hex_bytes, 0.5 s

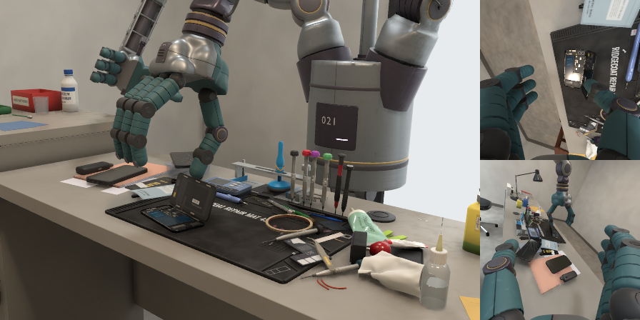R -290 96 1388, 35 7 -93, -85 -39 -35, 202, tips 0 -119 232, 37 116 235, 0 116 235, -37 116 235. L -136 204 885, -27 94 -21, 74 35 57, 120, tips 0 75 232, 37 -72 235, 0 -73 235, -37 -73 235. Camera 333, 0 23 97, 100 -2 0

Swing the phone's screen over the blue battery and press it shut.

8008008008008008000008008008008008008008008008008008008008027B77FB800800800698800800800800800800800800800800800800
